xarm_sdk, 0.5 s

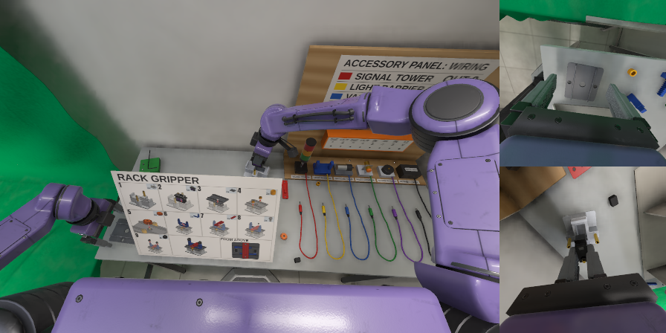R 531 -19 943, 7 19 -98, -94 33 0, 19. L 286 436 899, 0 0 -100, 100 -10 0, 94. Base. Head 1 58. Camera 120 2 1536, 54 1 -84, 3 -100 0
right.set_servo_cartesian([530.5, -19.2, 942.9, -179.8, 11.7, -109.2])
right.set_gripper_position(172)
left.set_servo_cartesian([286.2, 435.7, 898.9, 179.9, 0.2, 84.5])
left.set_gripper_position(850)
base.move(0.0, 0.0, 0.0)
head.move(1.5, 57.5)

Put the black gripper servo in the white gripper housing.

right.set_servo_cartesian([525.5, -28.2, 925.3, -179.8, 11.8, -109.2])
right.set_gripper_position(0)
left.set_servo_cartesian([286.3, 435.6, 898.8, 179.9, 0.2, 84.5])
